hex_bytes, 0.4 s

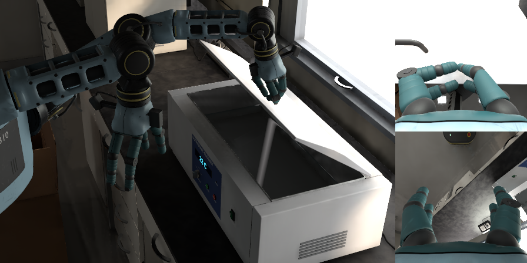R -111 659 966, 0 100 0, 41 0 91, 112, tips 19 -66 131, 19 66 131, -19 66 131, -19 -66 131. L 202 765 1413, 23 97 9, 36 0 -93, 0, tips 1 -1 133, 19 -13 106, -19 -12 106, -19 12 106. Camera 1963, 0 52 85, 100 0 0

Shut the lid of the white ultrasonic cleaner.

8008008008008008000008008008008008008008008008008008008007867FF86A80380C801FFF800800800800800800800800800800800800
